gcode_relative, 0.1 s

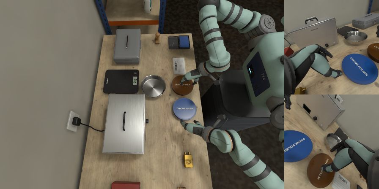R 436 18 115, 0 4 -100, 100 0 0, 34, tips 13 7 105, 13 70 105, 5 37 62. L 447 221 106, 0 -51 -86, -100 -1 0, 34, tips 13 -7 105, 12 -71 105, 5 -37 62. Camera 635 378 832, 5 -38 -92, -100 -2 -5

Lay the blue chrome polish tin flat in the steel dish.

T1 G91 G1 X1.1 Y10.9 Z-14.7 A0.0 B0.0 C0.0 S33.8
T1 M100 (thumb) 0.0 1.7 0.1
T1 M100 (index) -1.0 0.5 0.0
T2 G91 G1 X-2.5 Y-3.1 Z-14.4 A-1.5 B-0.3 C0.1 S33.8
